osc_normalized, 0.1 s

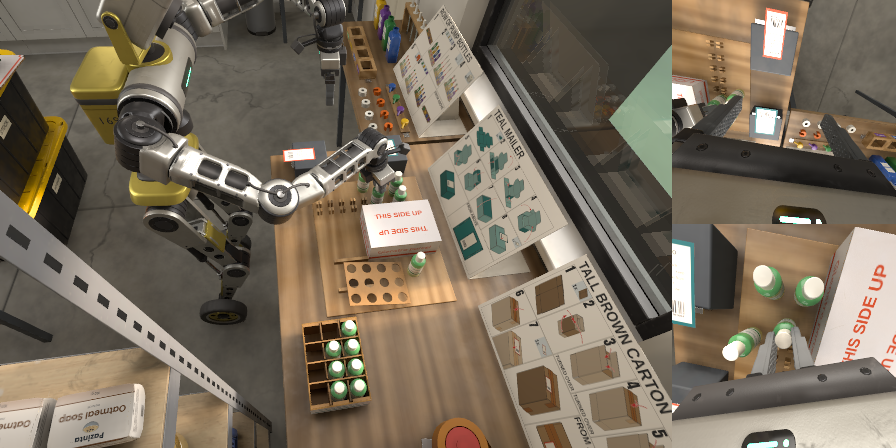R 599 -112 102, 24 12 -96, 46 -89 0, 21. L 455 97 294, 0 0 -100, 0 100 0, 110. Base. Camera 388 -794 948, 7 54 -84, 100 -7 4

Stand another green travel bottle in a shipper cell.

[-0.001, 0.001, 0.025, 0.000, 0.000, 0.000, 0.75, 0.000, 0.000, 0.000, 0.000, 0.000, 0.000, -1.00, 0.000, 0.000, 0.000]
